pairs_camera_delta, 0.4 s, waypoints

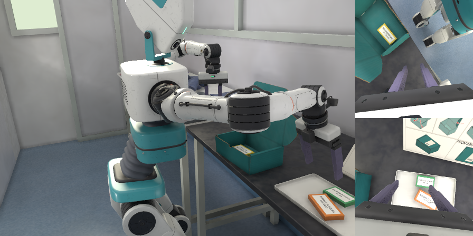R 464 156 949, 33 85 42, 37 29 -88, 105. L 167 -47 1379, 5 95 32, -99 2 10, 44. Base. Camera 575, -5 -94 -32

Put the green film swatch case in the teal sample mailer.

R: position x=+48 y=+22 z=-33 rotation rx=-0.1 ry=+1.0 rz=-0.2 | L: position x=+0 y=+0 z=+0 | base forward=+0 left=+0 turn_left=+0.0
